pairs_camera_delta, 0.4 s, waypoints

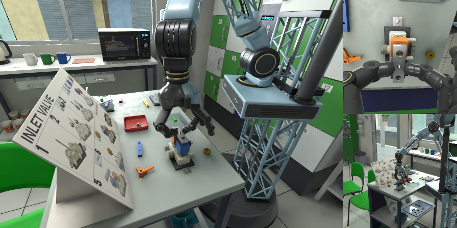R 29 61 541, 6 86 51, 94 -23 27, 14, tips 0 -21 158, 30 97 176, 0 16 160, -30 95 176. Camera 427, 2 -86 -50

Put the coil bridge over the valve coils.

position x=+1 y=+3 z=+2 rotation rx=-0.4 ry=-0.7 rz=+1.2 grip=-14 thumb thumb_x=+0 thumb_y=+4 thumb_z=-2 index index_x=+0 index_y=-1 index_z=+0 middle middle_x=+0 middle_y=-10 middle_z=-5 ring ring_x=+0 ring_y=+0 ring_z=+0
